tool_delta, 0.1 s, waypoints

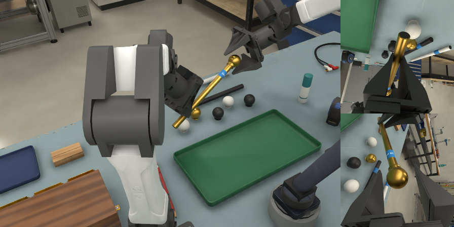R 140 444 749, -90 33 -27, -37 -92 12, 60. L 3 521 632, 47 76 44, -65 -4 76, 15. Camera 614, -4 63 77, 100 7 0

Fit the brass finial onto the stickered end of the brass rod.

R500499498500500500500 L499501500500500501490
